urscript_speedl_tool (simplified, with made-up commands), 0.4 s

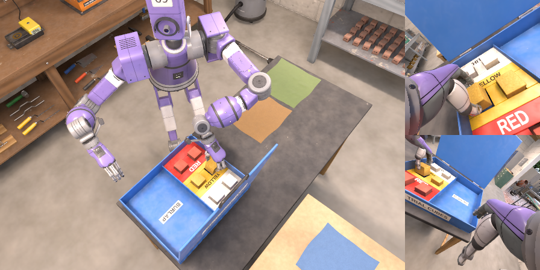R -439 1120 595, 0 100 0, 67 0 -74, 96, tips 15 -12 123, 21 106 124, 4 106 125, -13 107 122. L -18 1228 650, -11 99 1, -73 -9 67, 44, tips 15 -16 124, 24 -75 125, 6 -75 126, -10 -43 56. Base. Camera 1300, -5 83 55, 100 6 0

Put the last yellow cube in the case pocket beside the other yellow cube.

right: speedl(in_tool([0.000, 0.000, 0.000, 0.00, 0.00, 0.00]), a=5)
right: rq_move(0)
right: set_thumb([0.000, 0.000, 0.000])
right: set_index([0.000, 0.000, 0.000])
right: set_middle([0.000, 0.000, 0.000])
right: set_ring([0.000, 0.000, 0.000])
left: speedl(in_tool([0.011, 0.007, 0.045, 0.16, -0.16, 0.00]), a=5)
left: rq_move(177)
left: set_thumb([0.000, 0.000, 0.000])
left: set_index([0.000, 0.000, 0.000])
left: set_middle([0.000, 0.000, 0.000])
left: set_ring([0.000, 0.000, 0.000])
set_base([0.000, 0.000, 0.000])
